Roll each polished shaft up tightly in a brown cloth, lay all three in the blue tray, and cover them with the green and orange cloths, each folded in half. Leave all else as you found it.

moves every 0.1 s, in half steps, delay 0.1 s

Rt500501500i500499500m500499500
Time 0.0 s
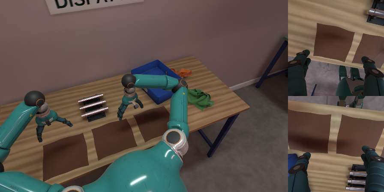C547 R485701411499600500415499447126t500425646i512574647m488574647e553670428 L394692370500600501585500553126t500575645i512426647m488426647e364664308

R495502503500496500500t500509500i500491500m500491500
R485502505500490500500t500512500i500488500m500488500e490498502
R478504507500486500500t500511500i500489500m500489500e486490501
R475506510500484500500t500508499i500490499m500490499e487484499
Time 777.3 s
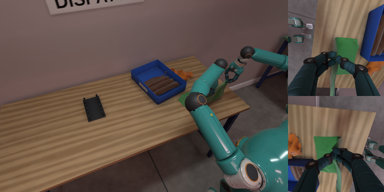C547 R646696476491599513555515418000t500494645i512500645m488505647e722656452 L599696443492599512444485582000t500506644i512492645m488492645e559644375

R492500509 L493500508 B495499500
R493500505 L493500505 B497499500
B498500500
hold
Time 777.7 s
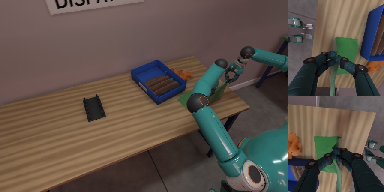C547 R646696476491599513555515418000t500494645i512500645m488505647e722656451 L599696444492599512445485582000t500506644i512492645m488492645e561644374

R500500500
hold
hold
hold
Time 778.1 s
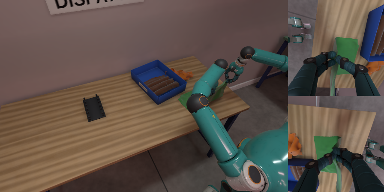C547 R646696476491599513555515418000t500494645i512500645m488505647e722656451 L598696443492599513444485582000t500506644i512492645m488492645e561644374

hold
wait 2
R504506495 L504506495
R506512490 L506512490
R510516485498500499500 L510516485498500499500
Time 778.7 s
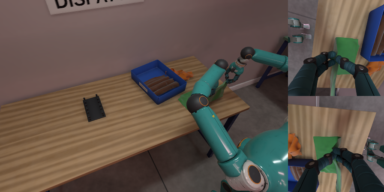C547 R647697475491599513555515418000t500494645i512500645m488505647e723656450 L599698442492599513444485582000t500506644i512492645m488492645e561644374

R513518482 L513520482
R514524478498500499500 L513524479498500499500
R516526476498500499500 L516526476
R518530473496500499500 L518530473498500499500
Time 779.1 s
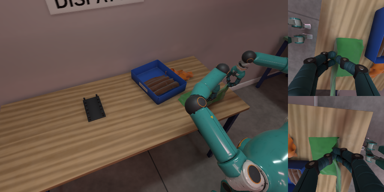C547 R650702471492599512555514418000t500494645i512500645m488505647e727657449 L602703438492599512445486582000t500506644i512492645m488492645e559646373

R519530472 L518532473496500499500
R521534470498500499500 L519534472
R522534469498500499500 L522534469498500499500
R523536467496500499500 L521536468497500497500
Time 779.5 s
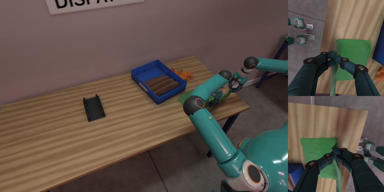C547 R655709464493599510555512418000t500494645i512500645m488505647e732659448 L607710431493599510444488582000t500506644i512492645m488492645e557647373

R522536466496498499500 L521536468
R522538466497498497500 L523538467
R522538466497500497500 L522538466497500497500
R523538465 L522538466
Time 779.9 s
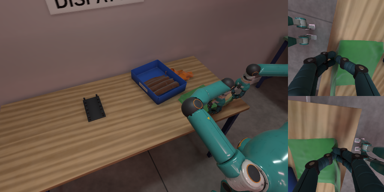C547 R659717457495600508556510418000t500494645i512500645m488505647e737661446 L611718424495600508444490582000t500506644i512492645m488492645e556650373

R525538466496500499500 L522538466
R523538467 L522538466497500500500
R521536468497500497500 L521538468496500499500
R519534469 L521534470497500497500
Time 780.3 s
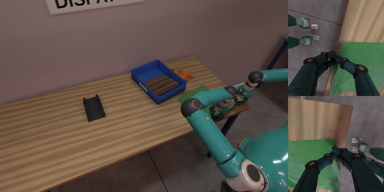C547 R664726450496600506556507417000t500494645i512500645m488505647e741662443 L616726417495600506444492583000t500506644i512492645m488492645e556653375

R519532472498500499500 L519532472
R519530472497500500500 L518530473498500499500
R517528475m500492496 L517528475e508506507
R514524478498500499500 L513526477498500499500e506504505
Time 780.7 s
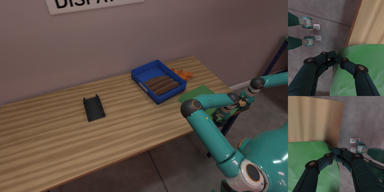C547 R668732444496600505556506417000t500494645i512500645m488505647e744663442 L620733411496600505444494583000t500506644i512492645m488492645e557655376

R513520479 L512522481498500499500i500503499
R509518484498500499500 L509518484
R508512488 L508512488498500499500
R504508493 L505508494
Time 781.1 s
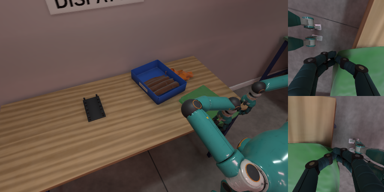C547 R671736440497600504556505417000t500495645i512500645m488506647e745664441 L622737407497600504444495583000t500506644i512492645m488492645e558656377

hold
R500500500 L500500500
hold
hold
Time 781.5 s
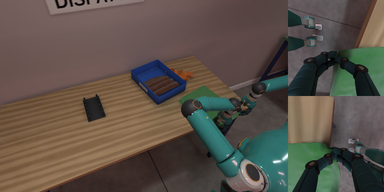C547 R671737440497600504556505417000t500495645i512500645m488506647e745664441 L622737407497600504444495583000t500506644i512492645m488492645e558656377

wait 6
R505504494 L502506494
R508508488t500503498i500502500m500497498 L506510490t500499499i500499500m500501499
R508506488t500489501i500515502m500510500 L508510488t500512501i500489501m500490501
R506502490t500476501i500524502m500522500 L508506491t500523502i500480502m500480501
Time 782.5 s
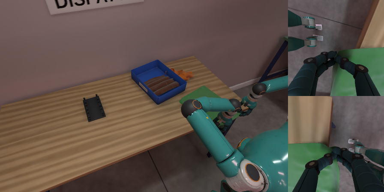C547 R672738438497600504556505417000t500495645i512501645m488506647e746664440 L623739405497600504444495583000t500507644i512491645m488492645e558657378

Rt500475501i500528502m500524500 L505502494t500524501i500479501m500478501
Rt500482500i500520500 Lt500516501i500486501
Lt500507500i500493500
hold
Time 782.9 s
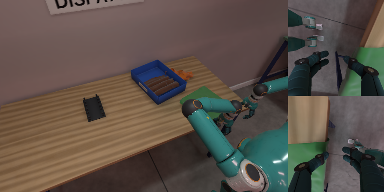C547 R672738438497600504556505417042t500470646i512528647m488529647e747664440 L624739404497600504444495583043t500531646i512471647m488471647e558657378

Lm500499500
hold
hold
hold
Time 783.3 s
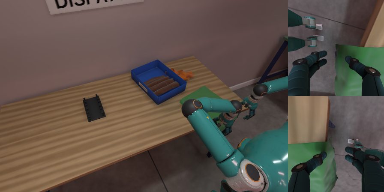C547 R672738438497600504556505417046t500468646i512531646m488531647e747664440 L624739404497600504444495583045t500532646i512469647m488469646e558657378

hold
hold
R500492500 L500492500502500501500
R500482497e504506498 L503482500
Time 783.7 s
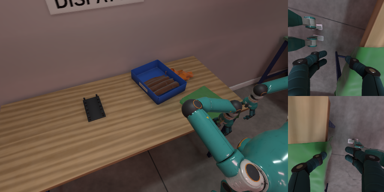C547 R672738438497600504556505417046t500468646i512531646m488531647e747663440 L624739404497600504444495583046t500532646i512469647m488469646e559657378

R500474497502500501500e511514496 L503472500502500501500
R500472497502500501500e510518498 L504468501502500501500
R498466496502500501500e506516500 L506466500502500501500
R495462496503500503500e504506498 L504460501503500503500
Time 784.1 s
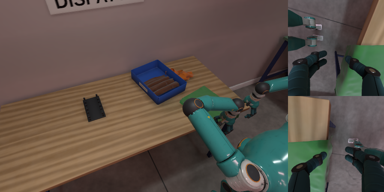C547 R672733437496600505556506417046t500468646i512531646m488531647e748666439 L625734404496600505444494583046t500532646i512469647m488469646e559654377

R493460499506500502500 L503458503503500503500
R493458502506500502500 L502456507506500502500
R489456506506500505500 L499456510507500504500
R485458511506500505500 L495458514506500505500
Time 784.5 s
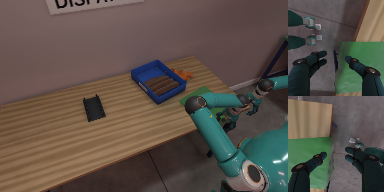C547 R671723437494599509556511418046t500468646i512531646m488531647e749665439 L625724406494599509444489582046t500532646i512469647m488469646e560647375

R482460514507500504500 L493460520506500505500
R483464517506500502500 L490462523506500505500
R481468518505500504500 L490466523505500504500
R481474518505500504500 L490472523505500504500
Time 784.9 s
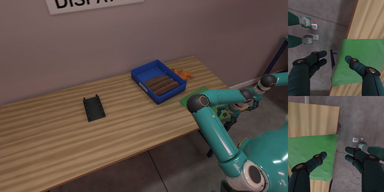C547 R667714440491599513555516418046t500468646i512531646m488531647e746665441 L624715410490599514445483582046t500532646i512469647m488469646e561643373

R485478517506500502500 L491478519
R488484514 L492482515504500501500
R493490508502500501500 L495490509
hold
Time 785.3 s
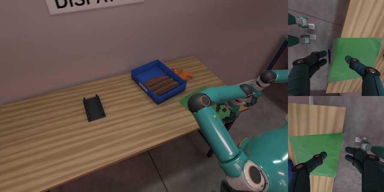C547 R664710443489598516555519419046t500468646i512531646m488531647e744666443 L622711414489598516445481581046t500532646i512469647m488469646e561641372

R500500500
hold
Rt500503500i500497500m500497500 Lt500497500i500503500m500503500
R496502505t500503499i500498500m500497499 L498502506i500502500m500502500
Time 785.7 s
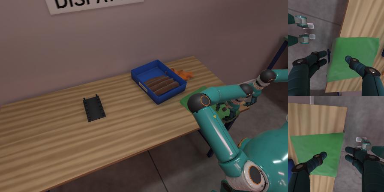C547 R664710443489598516555520419045t500468646i512531646m488531647e743666443 L622710414489598517445480581045t500532646i512469647m488469646e561641372

R491504511498500499500t500503500i500498500m500497500 L494504513498500499500i500502500m500502500
R484508518497500497500t500503500i500498500m500497500 L487508521496500499500t500497500i500502500m500502500
R479510524497500497500t500501500m500499500 L482510527496500499500t500499500i500501500
R476512527497500497500i500499500 L481512531497500497500m500501500
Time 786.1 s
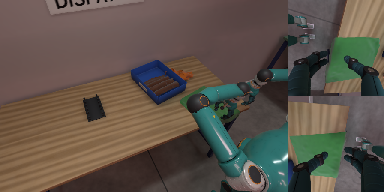C547 R662711446490598515555518419039t500472645i512529646m488527647e741668445 L620712417489598514445482581039t500528646i512472647m488471646e561643373

R475514529495500496500t500499500m500501500 L481516534495500496500t500501500
R472520532495500496500 L480520535495500496500
R471524533495500496500e467516519 L478524537495500496500e496518507
R472526532494500498500 L477526535494500495500
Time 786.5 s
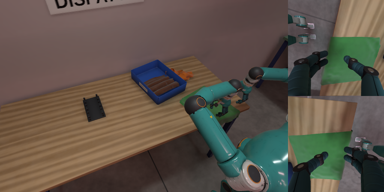C547 R655715453493599511556512418040t500471645i512528646m488528647e732673451 L615716426493599511444487582040t500529646i512472647m488472646e559648375

R474528530494500498500 L477528535494500495500
R476532530495500496500 L479532532494500498500
R478532528495500496500 L481532531494500498500
R482534527495500496500 L483534528495500496500
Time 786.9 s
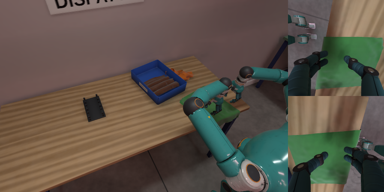C547 R650721459496600507556508418040t500471645i512528646m488528647e727676453 L611722432495600506444492582040t500529646i512472647m488472646e559653377

R484534524495500496500 L484534524495500496500
R484534521495500496500 L487536521495500496500
R487536518496500499500 L490538518495500496500
R491534513497500497500 L491536513497500497500
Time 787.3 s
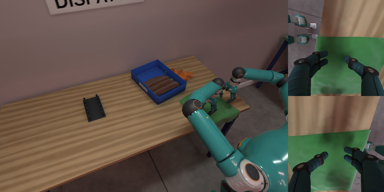C547 R647729464499600502556502417040t500471645i512528646m488528647e721682455 L608730437499600502444498583040t500529646i512472647m488472646e560661380

R494530510497500497500 L492530512498500499500
R493524508 L493522508498500499500
R496518507 L496518505498500499500
R499508504500500500500 L499512502
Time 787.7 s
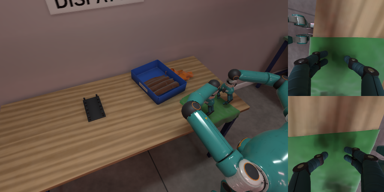C547 R645735466500600500556500417040t500471645i512528646m488528647e719685456 L606736439500600500444500583040t500529646i512472647m488472646e560665381

R500502500
hold
hold
R500504500 L500502500
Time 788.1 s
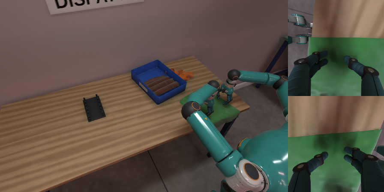C547 R645735466500600500556500417040t500471645i512528646m488528647e719685456 L606737439500600500444500583040t500529646i512472647m488472646e560665381

R500508500 L500506500
R501512498 L500512500
R501516498 L501516498
R501518498 L501518498
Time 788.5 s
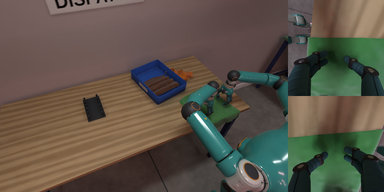C547 R646737466500600500556500417040t500471645i512528646m488528647e719686456 L606738439500600500444500583040t500529646i512472647m488472646e560666381

R500516497 L501518498
R501512498 L501514498
R501510498 L501510498
hold
